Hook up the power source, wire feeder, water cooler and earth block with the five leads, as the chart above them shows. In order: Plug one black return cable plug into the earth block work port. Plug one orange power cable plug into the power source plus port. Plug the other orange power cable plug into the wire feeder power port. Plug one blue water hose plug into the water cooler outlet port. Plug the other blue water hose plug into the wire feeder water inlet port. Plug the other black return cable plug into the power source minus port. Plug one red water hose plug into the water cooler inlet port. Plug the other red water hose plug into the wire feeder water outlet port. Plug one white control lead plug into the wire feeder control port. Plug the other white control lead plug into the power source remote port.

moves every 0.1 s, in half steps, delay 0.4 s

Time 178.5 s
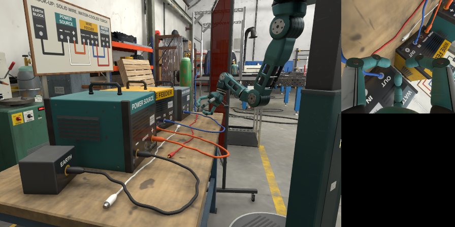C513 R547560569420553474452416475037t500473636i523513636m477513637e613537524

R525498548550466475500
R521500549547464473500
R513502550543460474500
R503508553538454475500
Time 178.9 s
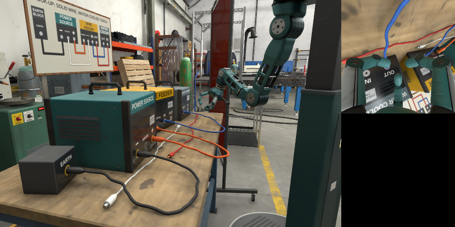C513 R553560579432572485452442434037t500473636i523513636m477513637e612537525

R488514556528450471500
R474520559519450467500
R460526562512450462500
R455528557509454459500
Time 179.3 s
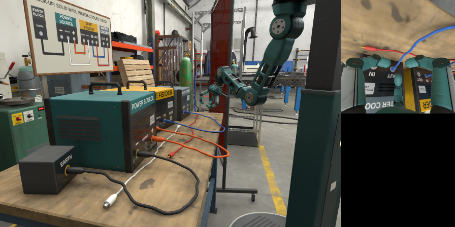C513 R558560591451587496468478408037t500473636i523513636m477513637e610536526

R458524550510460463500
R467518538510468473500
R478510523508480482500
R488506513504490491500
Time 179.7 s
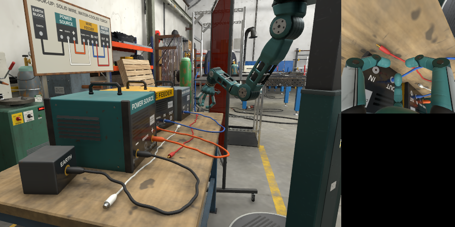C513 R554565604475597496503496400037t500473636i523513636m477513637e602530536

R493504506503496497500
hold
R500502500500500500500
R500500500
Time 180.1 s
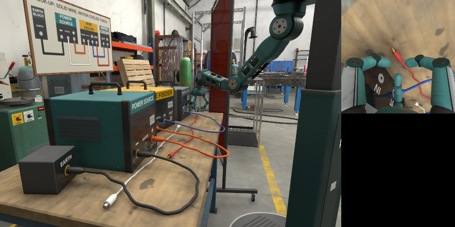C513 R547569612498600499526499404037t500473636i523513636m477513637e592520544

hold
hold
R500512500
R500524500
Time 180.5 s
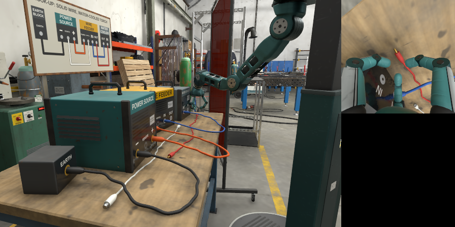C513 R546570613500600500528500404037t500473636i523513636m477513637e591519544

R498538500
R498546500
R498546500
R498538500
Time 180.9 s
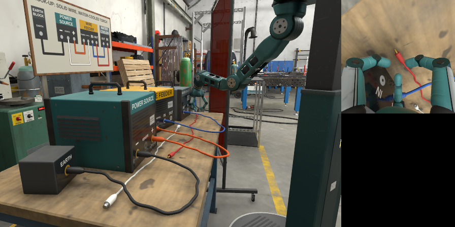C513 R546571613500600500528500404037t500473636i523513636m477513637e591519544

R498526500
R500514500
Ri501500500
R502506500
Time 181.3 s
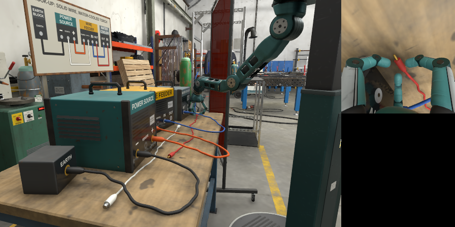C513 R546581613500600500528499404037t500473636i523513636m477513637e591519544

Rt500503500i498499500m502499500
Rt500505500i496498500m504498500
hold
Rt500504501i496498501m504498501
Ri497498501m504498501
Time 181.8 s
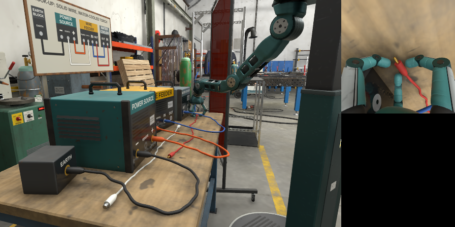C513 R546583614500600500528500404037t500473636i523513636m477513636e590519544

Rt500502501i496498501m504498501
Rt500503500i496498500m504498500
Rt500504500i496498500m504498500
Rt500499500i499500500m501500500
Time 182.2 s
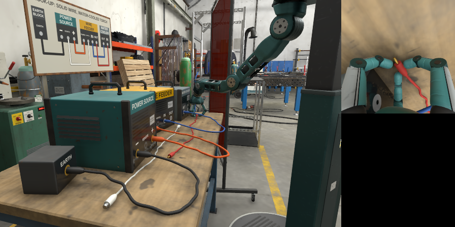C513 R546583614500600500528500404027t500479636i519511636m481511636e590519544

Rt500502498i495497497m504497497
Rt500505496i491495494m508495494
Rt500507495i489494492m510494492
Rm509495494
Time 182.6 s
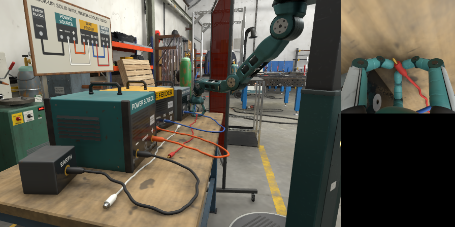C513 R546583614500600500528500404021t500481637i516509637m485509637e590519544

R504498499t500505497i490494494m507496496
R508490500
R519482502
R529478504i488493493m506497497
